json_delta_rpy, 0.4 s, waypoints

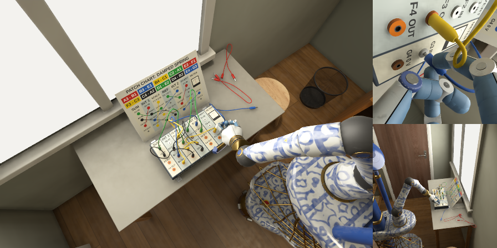R 521 226 78, 69 -29 -67, 62 -25 74, 15, tips 0 28 102, 9 0 142, -10 1 143. Base. Camera 324 579 995, 30 -22 -93, -58 -82 1

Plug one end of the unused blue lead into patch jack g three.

{"arm": {"position": {"x": 0.4, "y": -0.1, "z": -0.3}, "rotation": {"roll": -0.1, "pitch": 0.0, "yaw": 0.0}, "grip": 0.14, "thumb": {"thumb_x": 0.0, "thumb_y": 0.5, "thumb_z": -0.4}, "index": {"index_x": -22.2, "index_y": -2.5, "index_z": -13.2}, "middle": {"middle_x": 23.4, "middle_y": -3.3, "middle_z": -14.6}}}
